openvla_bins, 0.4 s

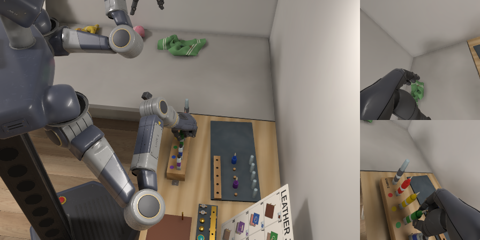R 9 58 1237, 0 69 72, 84 -39 38, 2, tips 16 35 125, 16 60 125, 7 45 70, -10 41 62, -22 41 56. L -125 -423 1324, 0 69 72, -91 29 -28, 96, tips 15 12 123, 21 -106 124, 4 -106 125, -13 -107 122, -28 -104 102. Base. Camera 1041, 0 -69 -72

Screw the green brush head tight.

128 128 128 128 128 128 29 122 119 129 131 136 129 128 128 128 128 128 128 128 128 128 128 128 128 128 128 128 255 128 128 128 128 128 128 128 128 128 128 128 128 128 128 128 128 128 128
